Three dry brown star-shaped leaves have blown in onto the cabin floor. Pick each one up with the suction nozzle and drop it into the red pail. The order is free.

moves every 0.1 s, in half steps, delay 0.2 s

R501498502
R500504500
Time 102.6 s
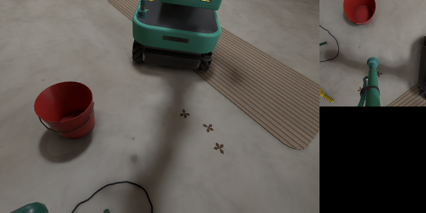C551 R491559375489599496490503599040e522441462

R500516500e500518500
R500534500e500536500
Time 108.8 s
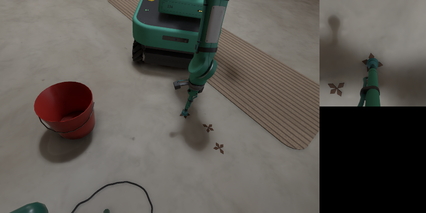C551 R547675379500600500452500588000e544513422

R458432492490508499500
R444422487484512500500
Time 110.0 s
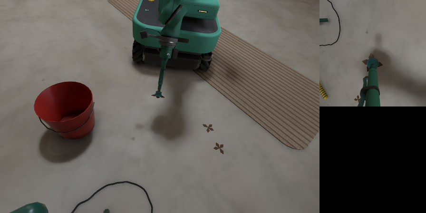C551 R505634370490586450477547585000e521479444

R408448482471516510500
R405452479473516509500
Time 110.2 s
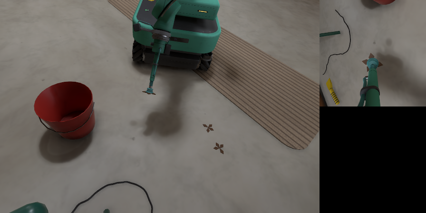C551 R496628367484580442480555581000e517478447

R405456479477516509500
R405460479485516506500
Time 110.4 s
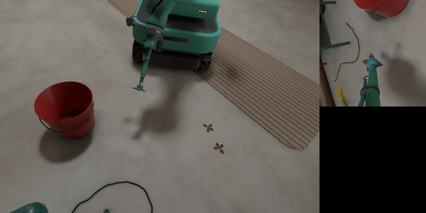C551 R485623365479573435483563576000e513478449

R402466478491516505500
R399474478495516503500
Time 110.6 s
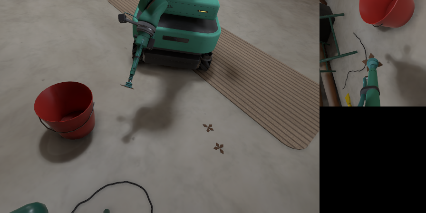C551 R472617362472568432487567573000e510478450

R398480476497514502500
R399492478499514503500
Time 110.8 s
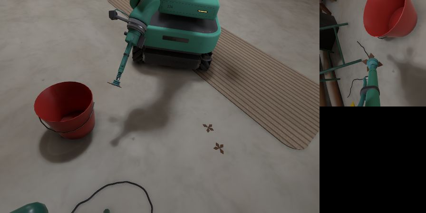C551 R464615360469567432489568572000e506478451

R399504478498514504500
R400520479497514502500
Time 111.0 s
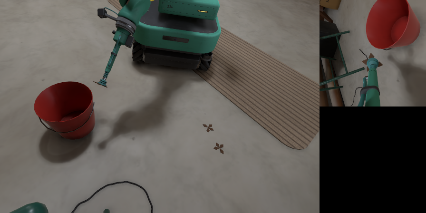C551 R453615357465566434492569572000e502480450

R405536479497512502500
R418554483498510504500
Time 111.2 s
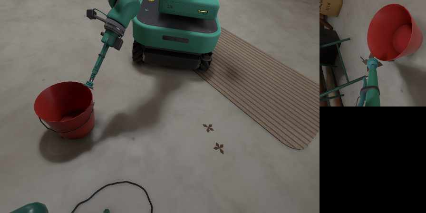C551 R441617355462565435496569572000e497485448

R429566486496508505500
R447568489497506502500
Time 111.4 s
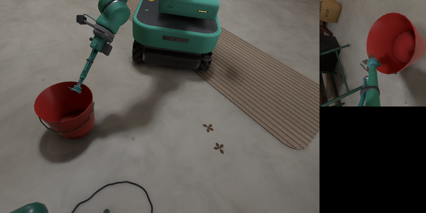C551 R432623353459565436498570572000e492492446

R465564492498504501500
R481548495
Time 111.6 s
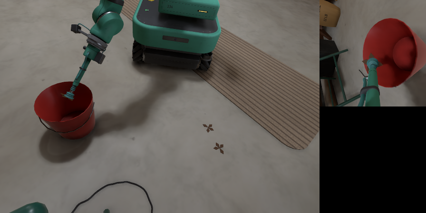C551 R425632351457564436499571571000e488500443

R488532500498502501500
R496512500
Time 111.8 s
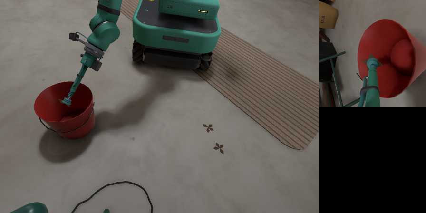C551 R423636351456564436499571571000e486506442

R500502500
R500498500
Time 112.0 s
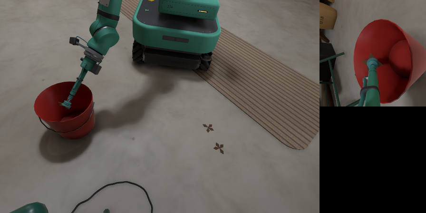C551 R423638351456563436500571570000e485508441

hold
R500498500500500500530
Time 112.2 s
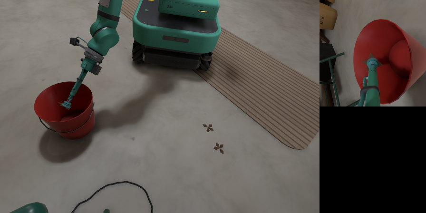C551 R423638350456563436500571570000e485508441

hold
hold
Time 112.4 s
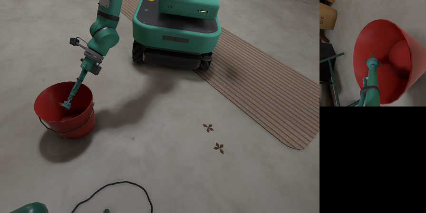C551 R423638350456563436500571570000e485508441

hold
hold
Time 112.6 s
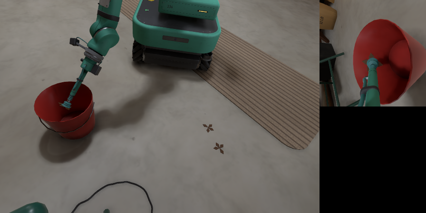C551 R423638350456563436500571570040e485508441

hold
R501492502
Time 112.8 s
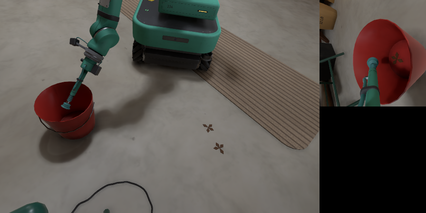C551 R423638350456563436500571570040e485508441

R507476500
R517458502500498500500
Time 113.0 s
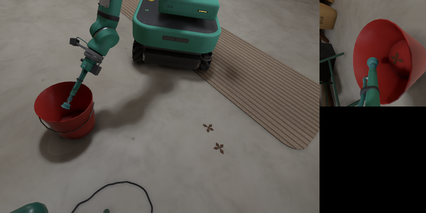C551 R423638351456563436500571570040e486508441

R538434501500494500500
R557420502502492499500
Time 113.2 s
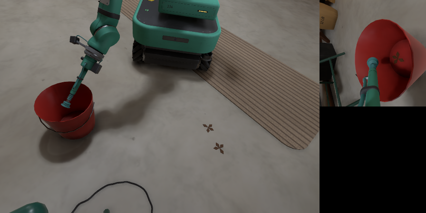C551 R424634351456563436499571570040e487504442

R575422502502492499500
R589436506502490499500
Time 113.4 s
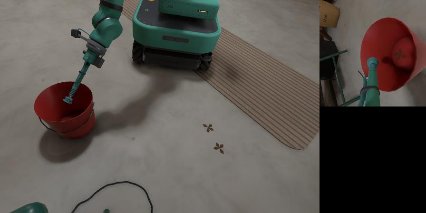C551 R430625351458563435497571570040e491496444

R601456506503486498500
R605470506503484498500
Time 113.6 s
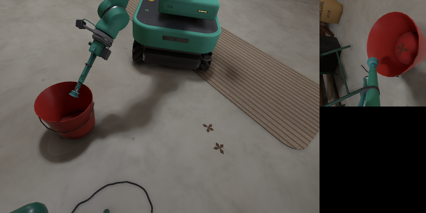C551 R440619352460564434495570571040e496488446

R610484506503484498500
R611494507503484498500
